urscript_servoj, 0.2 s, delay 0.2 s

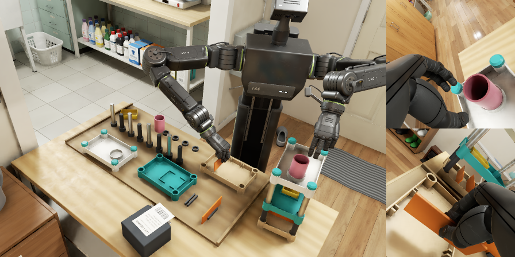R joints 101 70 -126 125 92 -22 -19, 416 -170 923, 7 14 -99, 43 89 15, 0, tips 13 32 104, 20 42 106, 5 42 105, -8 35 48, -18 34 44. L joints 119 30 -103 85 90 -65 43, 606 84 1181, 0 0 -100, -97 26 0, 40, tips 13 -13 104, 20 -65 105, 5 -66 106, -9 -34 56, -18 -33 50. Torso joints 737. Base. Camera 1388 -206 1796, -79 -7 -61, -13 99 6
servoj([1.7546, 1.2189, -2.1924, 2.1755, 1.6118, -0.3817, -0.3372]) # right
rq_move(255) # right
set_thumb([0.013, 0.032, 0.104]) # right
set_index([0.020, 0.042, 0.106]) # right
set_middle([0.005, 0.042, 0.105]) # right
set_ring([-0.008, 0.035, 0.048]) # right
set_little([-0.018, 0.034, 0.044]) # right
servoj([2.0783, 0.5215, -1.8059, 1.4916, 1.5719, -1.1365, 0.7559]) # left
rq_move(130) # left
set_thumb([0.013, -0.013, 0.104]) # left
set_index([0.020, -0.065, 0.105]) # left
set_middle([0.005, -0.066, 0.106]) # left
set_ring([-0.009, -0.034, 0.056]) # left
set_little([-0.018, -0.033, 0.050]) # left
set_torso([0.737])
set_base([0.000, 0.000, 0.0000])

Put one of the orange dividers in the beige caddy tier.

servoj([1.7284, 1.2196, -2.1934, 2.2046, 1.5215, -0.3665, -0.2581]) # right
set_thumb([0.020, 0.071, 0.077]) # right
set_index([0.013, 0.019, 0.093]) # right
set_middle([0.003, 0.023, 0.091]) # right
set_ring([-0.008, 0.035, 0.047]) # right
set_little([-0.018, 0.034, 0.043]) # right
servoj([2.0778, 0.5222, -1.8067, 1.4935, 1.5703, -1.1352, 0.7575]) # left
set_index([0.020, -0.066, 0.105]) # left
set_middle([0.005, -0.065, 0.106]) # left
set_ring([-0.009, -0.034, 0.055]) # left
